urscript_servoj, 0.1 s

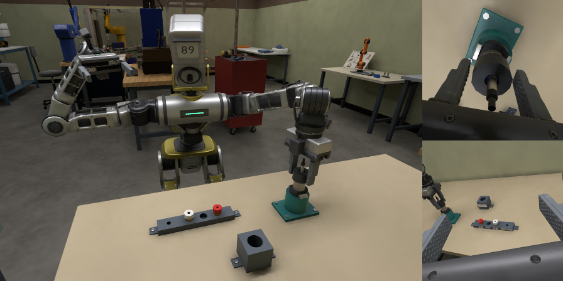R joints 68 79 16 131 -74 87 36, 283 -269 366, 88 41 -22, 42 -91 -3, 110. L joints 113 29 -101 59 -73 101 134, 555 223 122, 0 0 -100, 97 24 0, 54. Torso joints 239. Base. Camera 1049 -140 484, -89 20 -42, 22 98 0
servoj([1.1803, 1.3871, 0.2797, 2.2913, -1.2944, 1.5141, 0.6307]) # right
rq_move(0) # right
servoj([1.9639, 0.4983, -1.7565, 1.0292, -1.2815, 1.7542, 2.3335]) # left
rq_move(129) # left
set_torso([0.239])
set_base([0.000, 0.000, 0.0000])

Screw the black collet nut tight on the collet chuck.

servoj([1.9642, 0.5000, -1.7565, 1.0292, -1.2810, 1.7546, 2.3383]) # left
set_base([0.000, 0.000, -0.0001])
